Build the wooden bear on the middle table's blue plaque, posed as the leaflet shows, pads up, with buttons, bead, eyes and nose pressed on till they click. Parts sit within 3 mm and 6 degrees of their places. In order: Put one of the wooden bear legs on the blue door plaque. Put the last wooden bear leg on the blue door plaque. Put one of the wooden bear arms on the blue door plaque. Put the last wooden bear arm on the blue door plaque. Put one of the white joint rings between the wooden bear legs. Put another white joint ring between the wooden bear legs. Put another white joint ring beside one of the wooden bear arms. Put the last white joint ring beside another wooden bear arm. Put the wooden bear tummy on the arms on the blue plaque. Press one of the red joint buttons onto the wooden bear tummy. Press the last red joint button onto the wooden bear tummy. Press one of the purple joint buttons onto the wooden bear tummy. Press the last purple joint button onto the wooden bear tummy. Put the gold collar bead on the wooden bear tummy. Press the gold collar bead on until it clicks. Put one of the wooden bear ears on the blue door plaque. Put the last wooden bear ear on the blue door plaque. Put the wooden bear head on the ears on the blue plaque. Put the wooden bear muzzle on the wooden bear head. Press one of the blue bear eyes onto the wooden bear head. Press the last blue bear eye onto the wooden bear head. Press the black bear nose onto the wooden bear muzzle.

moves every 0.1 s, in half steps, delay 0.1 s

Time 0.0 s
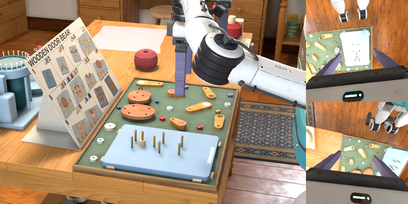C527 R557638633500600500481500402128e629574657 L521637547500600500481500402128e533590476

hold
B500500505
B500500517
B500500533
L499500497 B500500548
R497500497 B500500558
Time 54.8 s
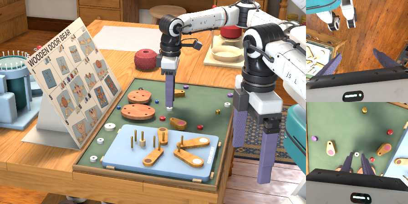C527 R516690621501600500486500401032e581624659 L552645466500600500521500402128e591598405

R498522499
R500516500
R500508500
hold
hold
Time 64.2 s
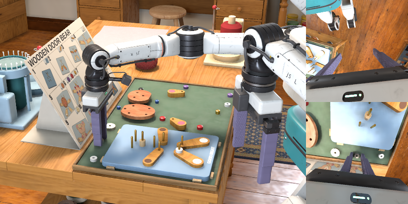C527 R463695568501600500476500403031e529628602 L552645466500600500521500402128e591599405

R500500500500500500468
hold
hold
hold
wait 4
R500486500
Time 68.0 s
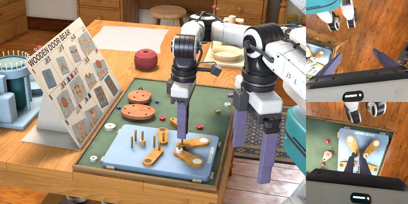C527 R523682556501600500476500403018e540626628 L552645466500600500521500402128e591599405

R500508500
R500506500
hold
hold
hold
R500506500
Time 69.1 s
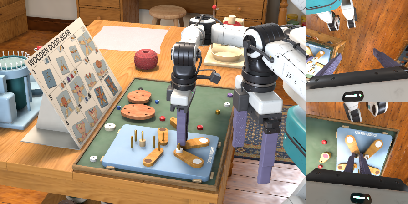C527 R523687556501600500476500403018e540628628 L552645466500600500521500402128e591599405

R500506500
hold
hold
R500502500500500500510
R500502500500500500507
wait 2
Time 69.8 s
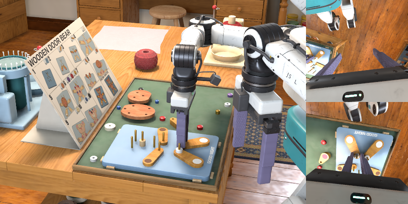C527 R523688556501600500476500403028e541629628 L552645466500600500521500402128e591599405

R500492500
R500478500
R496460498
R492442499
R474446495
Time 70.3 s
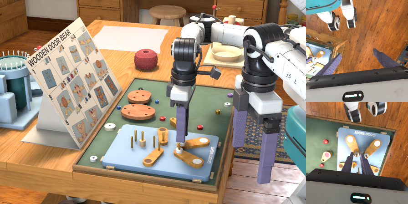C527 R522682555501600500476500403028e540627628 L552645466500600500521500402128e591599405

R446466489499500502500
R422486483501500503507e481486465
R404496479e475490454
R395500479501500503500e476492447 Le503498499
R393502480500500504500
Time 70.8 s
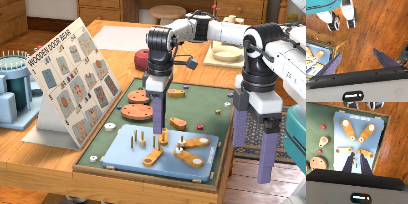C527 R500675551500600500476500403025e534622616 L552645466500600500521500402128e591598405

R391500479
R392500478500500504500
R394504478502500505500
R398506478501500507500
R410518481
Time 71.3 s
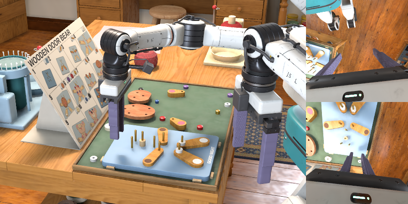C527 R474676546499600501476500403032e529620600 L552645466500600500521500402128e591598405

R429544488
R449558492
R473552497500500504500
R490534498
R498516499
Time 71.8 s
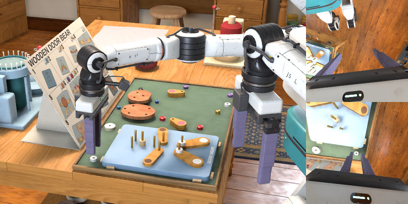C527 R461687543497600501476500403032e527623581 L552645466500600500521500402128e591598405

R498504499
hold
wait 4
R500506504
R501514507
R500522504
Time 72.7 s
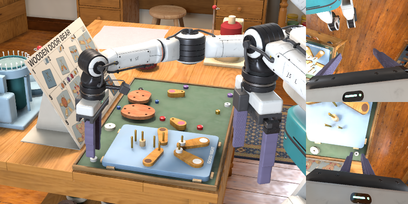C527 R460689544496600501476500403032e527625582 L552645466500600500521500402128e591598405

R499526502
R500524500
R500518500
hold
R500502500
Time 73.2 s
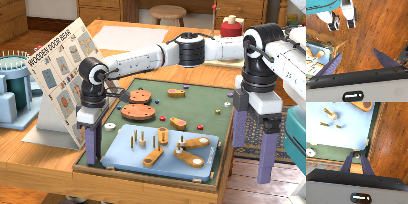C527 R460694544496600501476500403032e527627582 L552645466500600500521500402128e591598405

R500500500500500500468
hold
hold
hold
hold
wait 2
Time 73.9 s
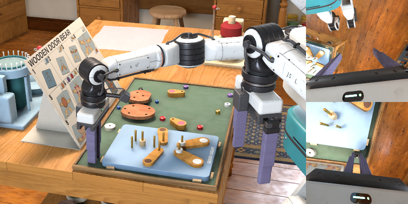C527 R460694544496600501476500403019e527627582 L552645466500600500521500402128e591598405

hold
R500488500
R500474500
R503450499
R509432500
R531430503
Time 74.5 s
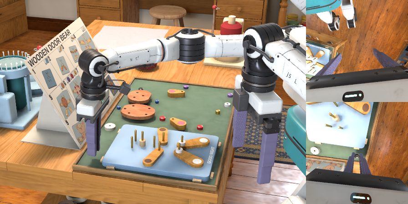C527 R461684544496600501476500403019e527622584 L552645466500600500521500402128e591598405

R557440506
R580462508
R593484507
R599498509
R599502509
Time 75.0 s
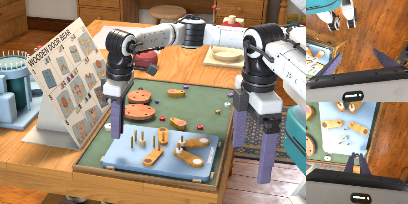C527 R482675546494600501476499403019e530621605 L552645466500600500521500402128e591598405

R597504509
R592504506
R577508504
R559514505
R536522503
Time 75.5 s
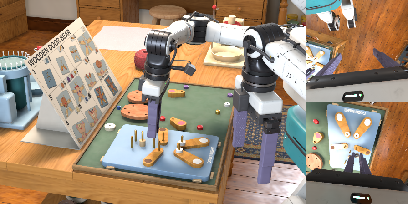C527 R505677547495600501476499403019e534623616 L552645466500600500521500402128e591598405

R515524500
R504516500
hold
R500500500
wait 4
R498504499
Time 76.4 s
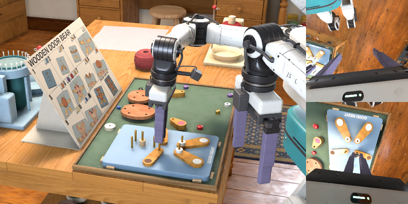C527 R507680547496600501476500403019e534624617 L552645466500600500521500402128e591598405

R497506501
R499508502
R500508500
R500508500
R500508500
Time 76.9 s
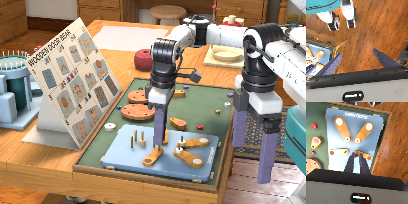C527 R506682548496600501476500403019e534625617 L552645466500600500521500402128e591598405

hold
hold
hold
R500506500
R500514500
R500522500
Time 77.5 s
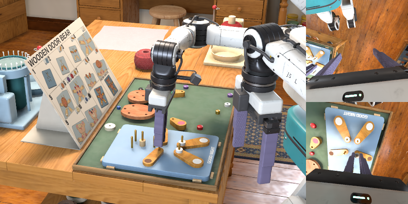C527 R506684548496600501476500403019e534626617 L552645466500600500521500402128e591598405

R500524500
R500518500
R500510500
R500506500
hold
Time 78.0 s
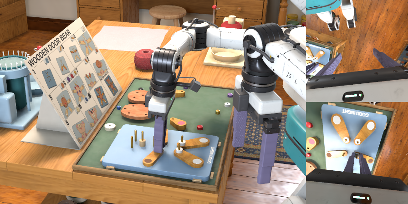C527 R506688548496600501476500403019e535628617 L552645466500600500521500402128e591598405

hold
R500502500500500500510
R500502500500500500507
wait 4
R500492500
R500478500
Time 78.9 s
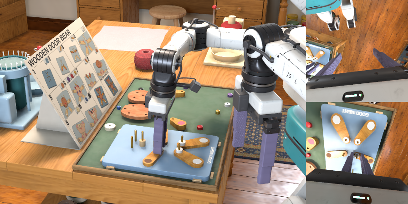C527 R506688548496600501476500403026e535628617 L552645466500600500521500402128e591598405

R501460503
R506442507
R518446523
R532468545
R546486564499500497506
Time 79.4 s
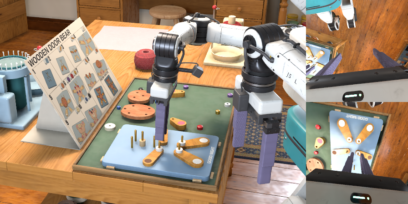C527 R509676551495600500476499403026e537623623 L552645466500600500521500402128e591598405

R559496579500500496500
R564500586
R565500589500500496500
R565502589
R565502589501500494500
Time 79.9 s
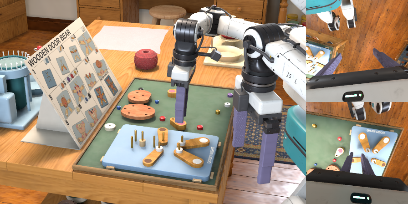C527 R524675571497600500476499403032e551624641 L552645466500600500521500402128e591598405

R565500589501500494500
R565500589500500496500
R565502589500500496500
R565500589501500494500
R565500589e629498530
